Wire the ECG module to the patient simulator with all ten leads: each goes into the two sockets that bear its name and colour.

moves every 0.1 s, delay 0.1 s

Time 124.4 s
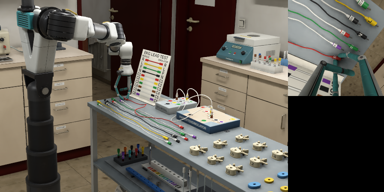C517 R477695867500600501443499582043t500553654i514507698m487506697e464589781

Ri499499500m499502500
Rm501499501
Ri499498500m502497501
Ri500498501m501498501
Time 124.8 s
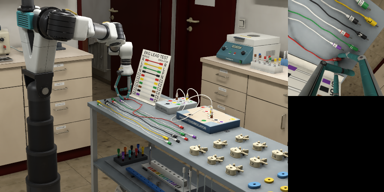C517 R477695867500600501444499583044t500553654i513506698m486508698e464589781

Rm502497501
Ri501500501m502496501
R499498498i502502500m502496501
R499486496500501500500i502503500m502496501
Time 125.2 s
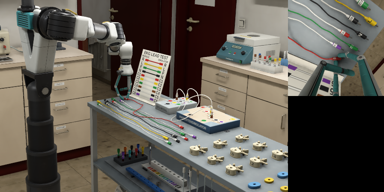C517 R477695867500600501443499582042t500553654i514505699m487505699e465588781

R500469494500502500500i501503499
R502448491499503500500i499500499m500501499e527460490
R501447491499504500500i499500500m498503499e522460491
R500464493i499500501m498504500
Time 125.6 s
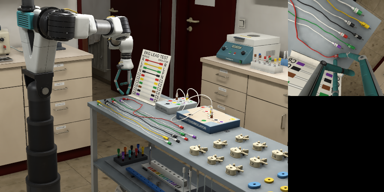C517 R478681865500600500446500584042t500553654i514507698m488505699e473576777

Ri499500502
hold
hold
R494485498500502500500
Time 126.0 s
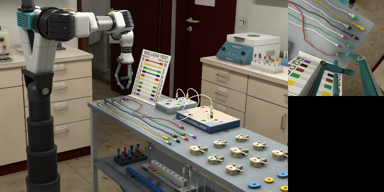C517 R478678864500600500447500585043t500553654i514507700m487507699e475574777

R490470495499504499500
R486451492498508499500
R483445490497513500500e503461497
R486455491495520501500e497471500
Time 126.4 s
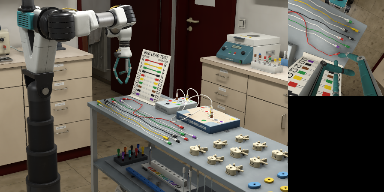C517 R474666862501600499453501588043t500553654i514507700m487507699e477568775

R490472491493526502500e492487505
R493488493492531503500e489501509
R496496494491532503500e487507509
R497499493491532503500e488509509
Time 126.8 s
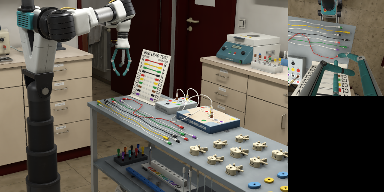C517 R471657858496599490488509599043t500553654i514507700m487507699e475560776

R496500493492532503500e490509509
R497499493492533503500e492508506
R498499492492532503500e495509504
R498499492492532503500e497508502
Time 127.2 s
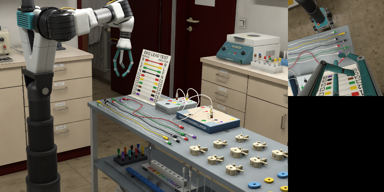C517 R470657856486598484527519594043t500553654i514507700m487507699e473562778

R497500492492532503500e499508501
R498500492492532503500e500506500
R498500492492532504500e503506497
R500501492493532504500e508505496
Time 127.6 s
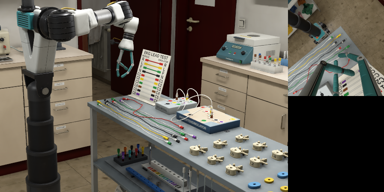C517 R469657853477596482556528578043t500553654i514507700m487507699e473563778

R501502493493532504500e509505492
R503504494494533505500e513505491
R505505495495533505500
R507507496496533506500
